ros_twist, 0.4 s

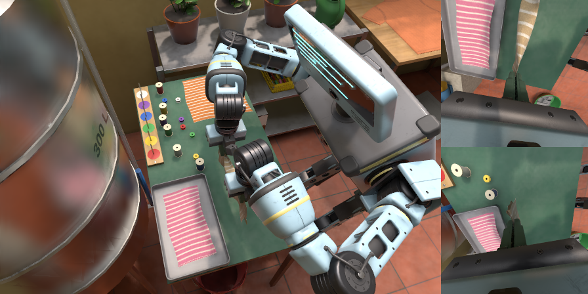R 488 -61 164, 4 0 -100, -100 -1 -4, 2. L 482 117 183, 4 0 -100, -100 -1 -4, 2. Base. Camera 647 459 983, -15 -54 -82, -96 27 0

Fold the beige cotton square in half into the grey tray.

right_twist: {linear: {x: 0.004, y: 0.007, z: -0.001}, angular: {x: 0.00, y: 0.00, z: 0.00}}
right_gripper: {position: 0.002}
left_twist: {linear: {x: 0.004, y: 0.006, z: 0.001}, angular: {x: 0.00, y: 0.00, z: 0.00}}
left_gripper: {position: 0.000}
cmd_vel: {linear: {x: 0.000, y: 0.000}, angular: {z: 0.000}}
